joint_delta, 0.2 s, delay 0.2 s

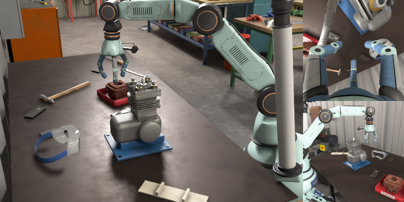R joints -11 26 57 -2 87 -50, 554 102 247, 0 0 -100, 48 88 0, 63, tips 0 -39 147, 34 20 147, -34 20 147. Torso joints 207. Base. Camera -22 1242 711, 32 -86 -41, -94 -34 0

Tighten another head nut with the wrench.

R539478536507485621501t500500500i499500500m501500500 B500500500
